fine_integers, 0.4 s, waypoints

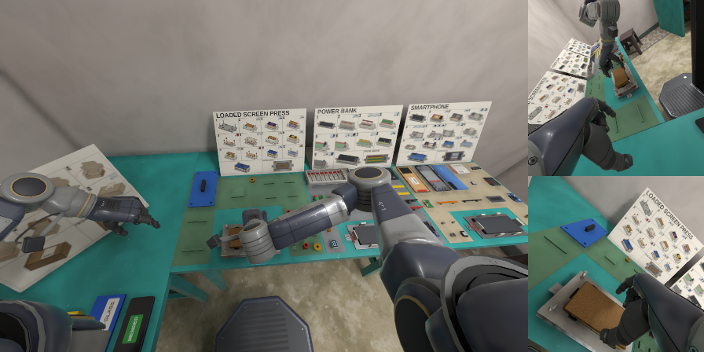R 367 19 86, 2 0 -100, 100 5 2, 47, tips 15 4 124, 15 89 126, 7 44 74, -10 40 65, -21 39 58. L 364 341 168, 0 -1 -100, -17 99 -1, 51, tips 15 -2 124, 15 -92 126, 6 -44 74, -10 -40 66, -21 -39 59. Base. Camera 111 -4 667, 65 -6 -76, -8 -100 0
36712,1947,8566,21533,22744,247,4732,1515,419,12447,1529,8909,12571,663,4392,7373,-967,3988,6526,-2124,3920,5840,36351,34146,16846,-2697,31257,-114,5088,1519,-185,12427,1519,-9192,12573,633,-4354,7437,-988,-3985,6567,-2102,-3944,5917,0,0,0

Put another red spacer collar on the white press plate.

38162,-436,9656,18380,25763,179,2182,1510,2191,12445,1530,6979,12567,663,4404,7432,-973,3979,6585,-2082,3927,5917,36355,34126,16856,-2935,31252,-99,5076,1494,-127,12431,1517,-9185,12573,634,-4356,7448,-991,-3982,6532,-2161,-3950,5862,-2,-7,0
